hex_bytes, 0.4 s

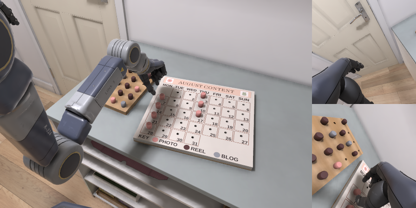R -21 518 609, 28 96 -7, 25 0 97, 22, tips 15 21 124, 15 73 126, 6 43 74, -10 41 65, -22 40 59. L -541 347 735, 0 100 0, -23 0 -97, 96, tips 15 12 123, 21 -106 124, 4 -106 125, -13 -107 122, -28 -104 102. Base. Camera 1353, -2 70 71, 100 3 0

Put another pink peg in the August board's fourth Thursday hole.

B4190E7618267F98B9C5B8008008008008008008008008008007F48008037F2813800800800800800800000800800800800800800800800800800800800800800800800800800
